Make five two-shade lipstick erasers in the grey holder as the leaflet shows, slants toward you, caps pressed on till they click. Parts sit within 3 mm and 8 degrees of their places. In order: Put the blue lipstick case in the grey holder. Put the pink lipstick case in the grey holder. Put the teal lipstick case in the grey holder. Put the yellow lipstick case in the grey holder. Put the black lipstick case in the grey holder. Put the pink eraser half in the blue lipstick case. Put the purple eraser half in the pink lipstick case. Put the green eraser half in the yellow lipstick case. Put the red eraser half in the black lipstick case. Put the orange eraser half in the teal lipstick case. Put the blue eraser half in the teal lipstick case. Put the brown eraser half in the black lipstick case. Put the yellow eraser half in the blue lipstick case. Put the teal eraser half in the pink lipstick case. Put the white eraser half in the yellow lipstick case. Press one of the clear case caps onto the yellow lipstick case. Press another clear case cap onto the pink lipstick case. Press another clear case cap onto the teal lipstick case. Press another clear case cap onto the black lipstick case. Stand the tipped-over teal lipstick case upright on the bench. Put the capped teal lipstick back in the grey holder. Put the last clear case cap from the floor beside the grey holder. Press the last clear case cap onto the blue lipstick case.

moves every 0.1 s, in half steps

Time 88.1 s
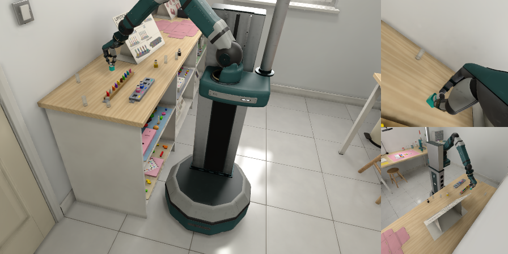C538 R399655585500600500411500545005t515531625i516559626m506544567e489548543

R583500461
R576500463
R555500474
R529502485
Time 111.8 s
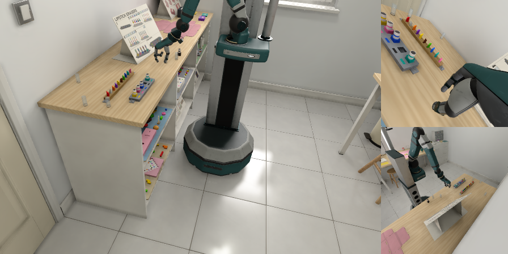C538 R465662620497600495400497497016t515525624i515569625m506544574e533531631

R538500610498532496500
R538498610498532499500
R538500610498534499500
R538500610498534499500
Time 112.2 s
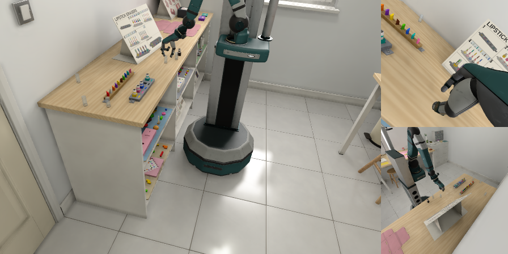C538 R473662642497600493402498521016t515525624i515569625m506544574e537529639

R540500611498536499500
R542500613498536499500
R542500613498536499500
R542498613498536499500
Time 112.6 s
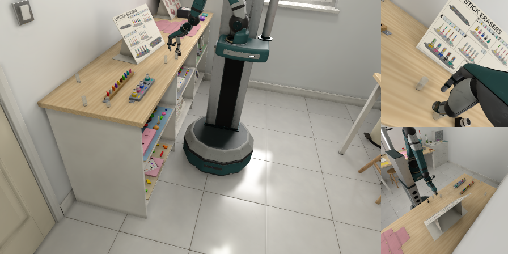C538 R481662663495600492411499546016t515525624i515569625m506544574e541528647

R543498611500536500500
R540502604500534500500
R530514579500526500500
R519522552500516500500
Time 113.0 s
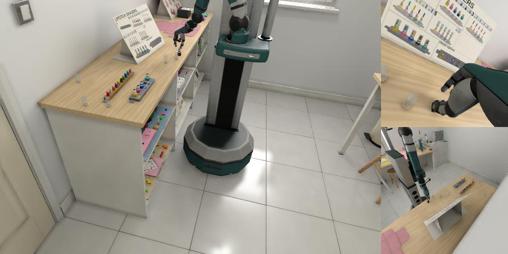C538 R488662682493599492424500565016t515525624i515569625m506544574e543529654

R510516528
R506506513
hold
hold
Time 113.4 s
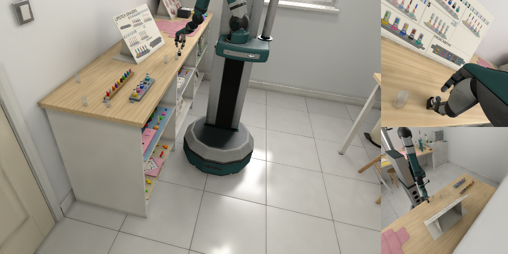C538 R489665686493599492426500567016t515525624i515569625m506544574e542530656

hold
hold
R500510500
R499522502
R499526502
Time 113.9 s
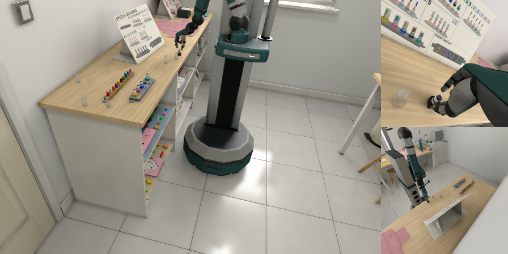C538 R489667686493599492426500567016t515525624i515569625m506544574e539531658

R500524500
R500514500
hold
hold
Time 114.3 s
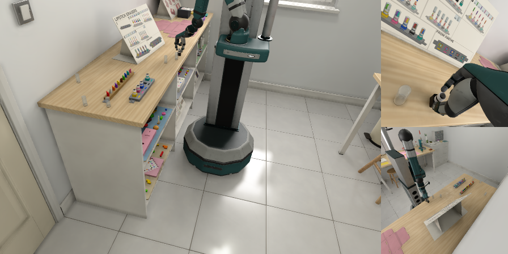C538 R489670686493599492426500567016t515525624i515569625m506544574e536533660

Rt500505500i500495500
hold
Rt500505500i500495500
Rt499505500i500495500
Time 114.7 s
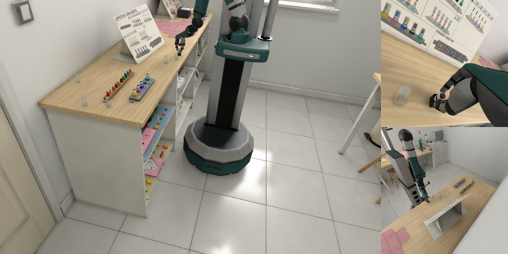C538 R489670686493599492426500567008t516530625i515564626m506544574e536533660

Ri500495500
Rt499505500i500495500
Rt500502499i500498499
Rt501504498i501496498m500500498
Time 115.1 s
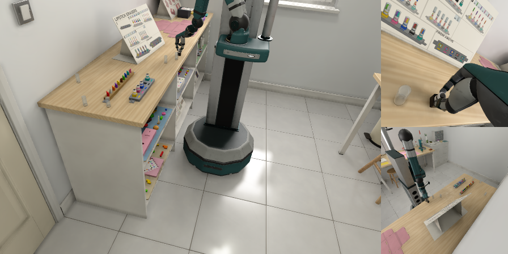C538 R489670686493599492426500567005t515532625i515561626m506544574e537533660

Rm500500497
Rt501506499i501494499
Rm500500497
hold
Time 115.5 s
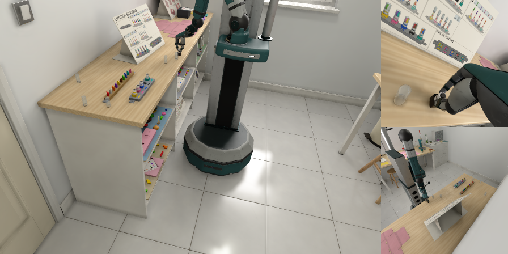C538 R489670686493599492426500567004t515533625i516561626m506544570e536533660

hold
hold
R500502500
R500502500505492496500m500500498
R500502500509484494500
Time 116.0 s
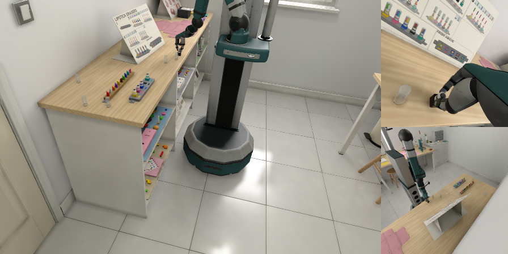C538 R489670686494600494424500566004t515532625i516560626m506544569e536533660

R499500497514478493500
R498500496517474492500
R498502496517472492500
R498502496517472492500
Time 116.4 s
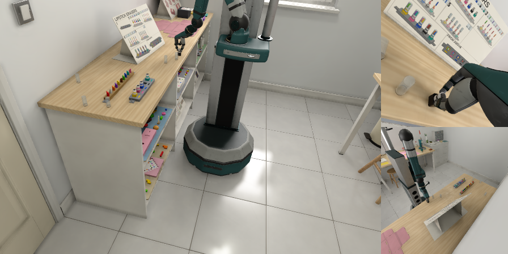C538 R489670686500600504414497551004t515532625i516560626m506544568e536533659

R499502494517472492500
R499502494518472490500
R499502494518474490500
R498502496517474492500
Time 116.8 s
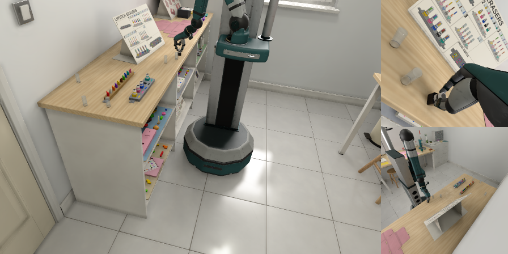C538 R489670686504598518405498532004t515533625i516560626m506544568e535533658

R498502496514476493500
R499502497513480494500t500504499i500496499
R499502497508488495500t500501500i500499500
Rt500499500i500501500
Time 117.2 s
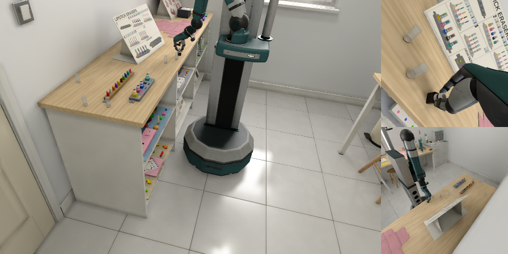C538 R489670686505596528402500518005t515532625i515561626m506544568e535534658

R500500500t500497500i500503500
R500500500500500500500t500496500i500504500
hold
Rm500500502
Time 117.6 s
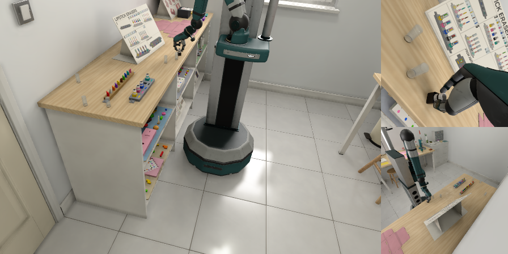C538 R489670686505596528402500518009t515529625i516564626m506544568e535534658

hold
Rt500500499m500500502
Ri500500499m500500502
Rt500501500m500500502
Rm500500502
Rm500500502
Rm500500502
Rm500500502
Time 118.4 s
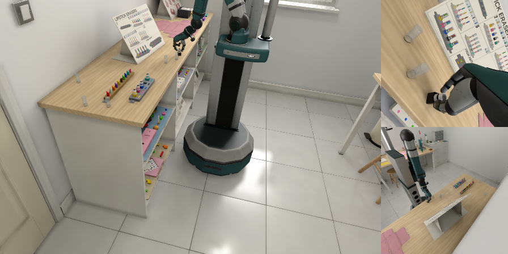C538 R489670686505596528402500518010t515529625i516565625m507544573e535534658

hold
R501498503
R502498504t500506500i500496501
R501498503
Rt500506500i500495500
